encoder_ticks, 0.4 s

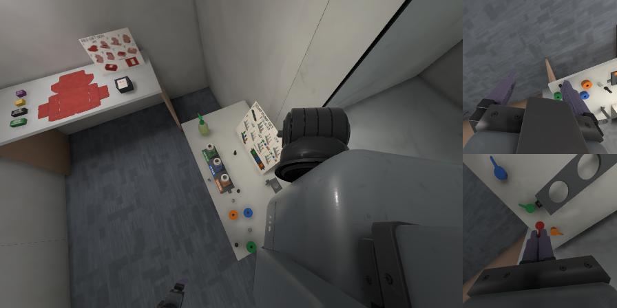R joints -14 33 -124 91 60 -55 -118, -216 -169 160, 0 0 -100, 10 -99 0, 6. L joints -20 2 -3 122 3 -103 1, 315 235 315, 0 0 -100, 0 -100 0, 94. Torso joints 762. Base. Head -80 66. Camera 170 -58 1072, 7 -40 -91, -98 -18 0
1890,2428,636,3088,2727,1421,709,6,1825,2068,2011,3439,2079,881,2060,94,762,0,0,2048,1139,2800

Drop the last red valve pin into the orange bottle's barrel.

1937,2540,667,3258,2770,1424,588,6,1825,2069,2010,3438,2079,881,2060,94,762,0,0,2048,1140,2800
